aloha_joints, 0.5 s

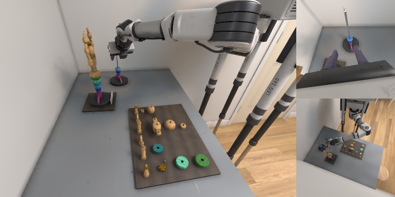R joints -33 107 98 108 56 35 28, 696 -323 215, 3 -71 -70, -100 -4 0, 51. Torso joints 678. Base. Camera 867 400 495, -35 -72 -60, -91 42 3
[-0.584, 1.873, 1.706, 1.886, 0.973, 0.610, 0.482, 0.46, 0.678, 0.000, 0.000, 0.000]

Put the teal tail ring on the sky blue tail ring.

[-0.954, 1.934, 1.491, 2.146, 1.171, 0.648, 0.070, 0.46, 0.678, 0.000, 0.000, 0.000]
